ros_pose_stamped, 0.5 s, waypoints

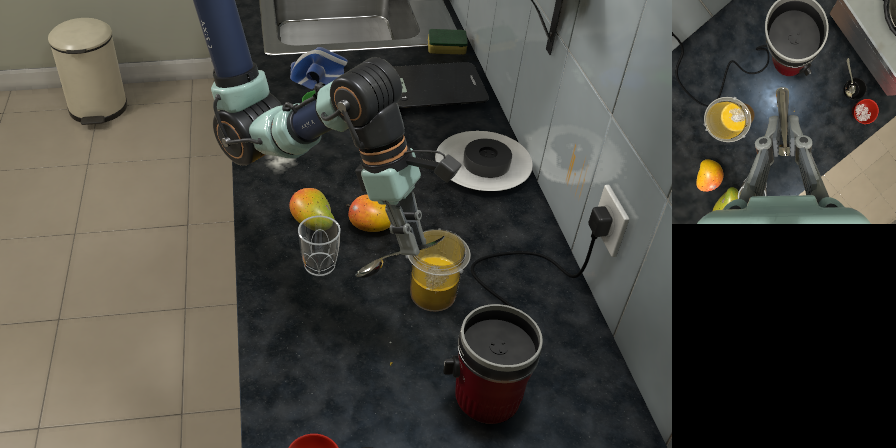R 274 -331 235, 27 -28 -92, -61 -79 7, 10. Camera 70 -1102 1004, 9 73 -68, 99 -12 0
pose: {position: {x: 0.2741, y: -0.3311, z: 0.2349}, orientation: {x: 0.930, y: -0.308, z: 0.176, w: 0.094}}
gripper: {position: 0.0097}

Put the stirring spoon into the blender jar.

pose: {position: {x: 0.3703, y: -0.2742, z: 0.2837}, orientation: {x: 0.890, y: -0.317, z: 0.306, w: 0.114}}
gripper: {position: 0.0000}
